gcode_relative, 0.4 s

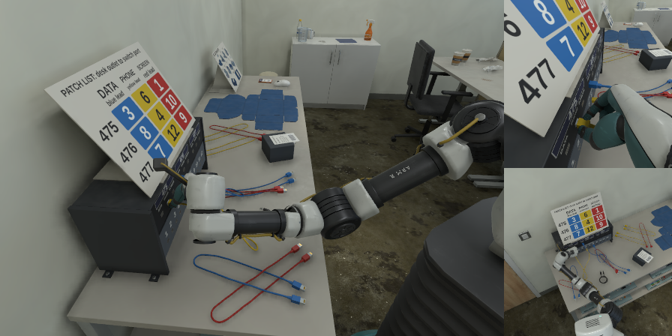R 561 -555 181, 48 -39 -78, -62 -79 1, 0, tips 16 37 124, 16 59 125, 6 45 63, -10 43 56, -22 42 51. Base. Camera 647 26 683, -39 -71 -58, -88 48 0

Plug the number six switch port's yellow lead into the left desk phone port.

G91 G1 X7.0 Y-4.4 Z-1.1 A0.0 B-0.5 C-1.0 S0.3
M100 (base) -0.3 0.2 0.0
